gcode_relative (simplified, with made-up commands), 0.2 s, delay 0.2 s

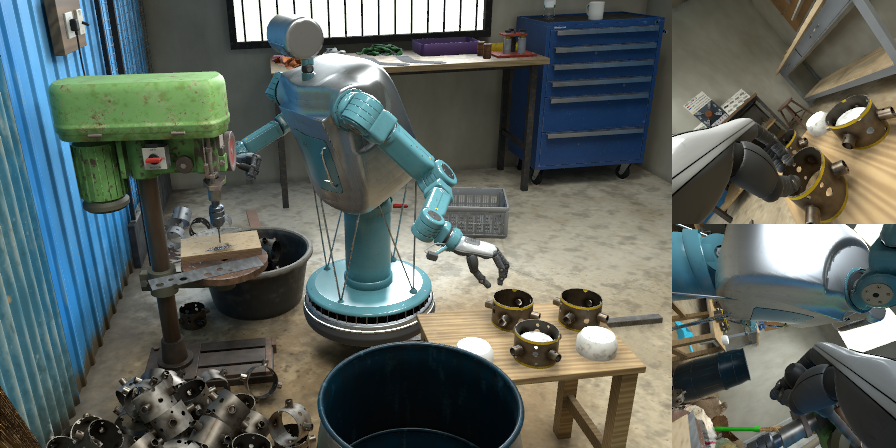R 312 -247 208, 47 72 -51, -29 67 68, 0, tips 13 49 121, 21 45 124, 3 50 126. L 51 650 118, -27 28 -92, 66 -64 -39, 16, tips 16 -31 124, 21 -62 125, 4 -62 125. Base. Camera 1140 1700 897, -47 -79 -38, -85 52 -4

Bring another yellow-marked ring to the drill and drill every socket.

T2 G91 G1 X-2.6 Y-0.7 Z-14.0 A0.0 B0.0 C-0.2 S16.2
